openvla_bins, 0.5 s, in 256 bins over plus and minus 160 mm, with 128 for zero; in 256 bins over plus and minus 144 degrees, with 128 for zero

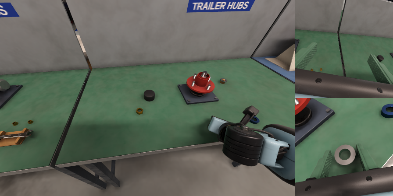R 306 99 471, 36 -7 93, 88 35 -32, 53. L -441 -66 120, 11 -39 92, 99 6 -9, 110. Base. Camera 428, 0 -70 -71

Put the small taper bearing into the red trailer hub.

128 122 123 128 128 128 78 128 128 128 128 128 128 255 128 128 128
